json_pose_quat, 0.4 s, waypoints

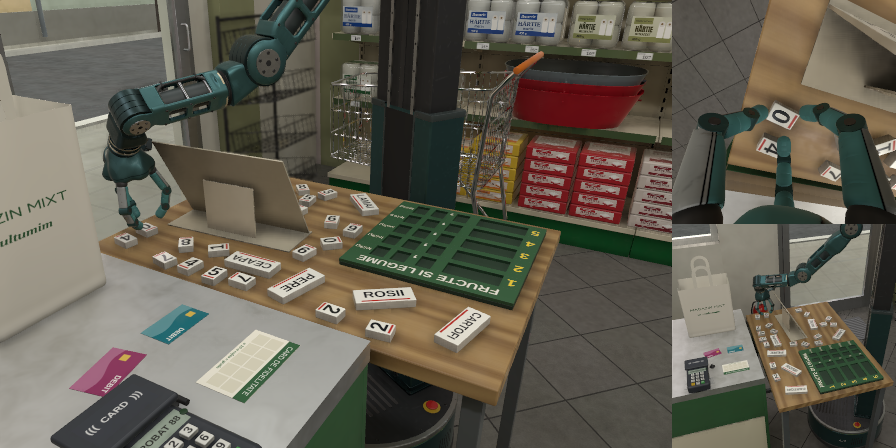R 555 -50 41, -14 -4 -99, -34 94 1, 43, tips 0 -30 153, 26 15 153, -26 15 153. Base. Camera 777 1031 500, -49 -76 -42, -84 54 0
{"arm": {"position": [0.555, -0.050, 0.041], "rotation": [0.072, 0.173, -0.982, 0.006], "gripper": 0.043, "thumb": [0.000, -0.030, 0.153], "index": [0.026, 0.015, 0.153], "middle": [-0.026, 0.015, 0.153]}, "base": [0.000, 0.000, 0.000]}

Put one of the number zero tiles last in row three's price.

{"arm": {"position": [0.556, -0.050, 0.018], "rotation": [0.027, 0.167, -0.986, 0.006], "gripper": 0.044, "thumb": [0.000, -0.031, 0.153], "index": [0.026, 0.015, 0.152], "middle": [-0.026, 0.015, 0.152]}}
